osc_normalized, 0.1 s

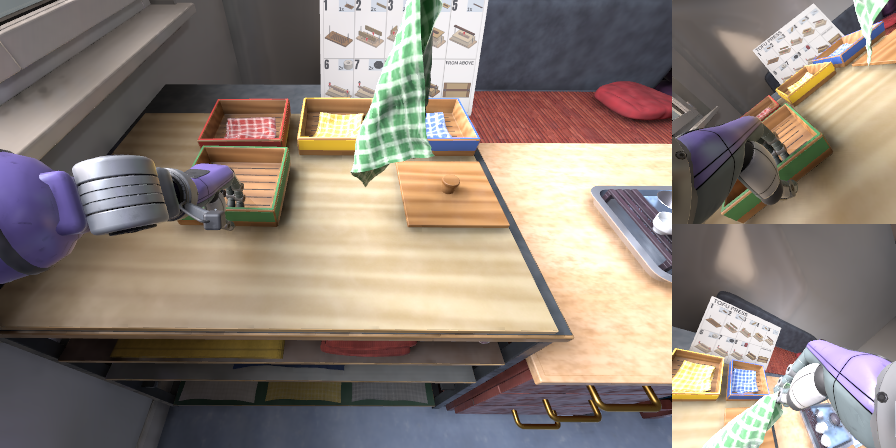R 570 -94 377, 21 -13 -97, 82 -52 24, 0, tips 17 44 124, 22 53 126, 5 43 123, -12 47 122. L 540 183 54, 17 -2 -99, -98 12 -17, 28, tips 15 -26 124, 21 -68 125, 4 -68 125, -13 -69 121. Base. Head 0 50. Camera 197 0 435, 64 0 -77, 0 -100 0

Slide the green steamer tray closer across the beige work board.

[0.005, -0.001, 0.000, -0.014, 0.021, -0.014, 1.00, 0.000, 0.000, 0.000, 0.000, 0.000, 0.000, 0.000, 0.000, 0.000, 0.000, 0.000, 0.000, 0.000, 0.000, 0.062, 0.000, 0.000, 0.000, 0.42, 0.000, 0.000, 0.000, 0.000, 0.000, 0.000, 0.000, 0.000, 0.000, 0.000, 0.000, 0.000, 0.000, 0.000, 0.000, 0.000, 0.000]
